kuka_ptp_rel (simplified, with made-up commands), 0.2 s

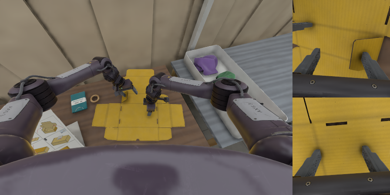R joints 60 13 -97 65 -60 -17 48, 464 -18 796, 0 10 -100, -100 0 0, 79. L joints 61 28 -83 61 -61 1 116, 545 108 852, 0 -37 -93, 0 93 -37, 80. Torso joints 843. Base. Head 0 60. Camera 121 0 1538, 50 0 -87, 0 -100 0

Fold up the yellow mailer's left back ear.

R: PTP_REL {A1 0.00, A2 0.02, A3 0.00, A4 0.05, A5 0.00, A6 -0.03, A7 0.02}
R: GRIP(80.0)
L: PTP_REL {A1 -0.47, A2 -4.27, A3 -1.40, A4 -4.66, A5 1.11, A6 -1.42, A7 -0.43}
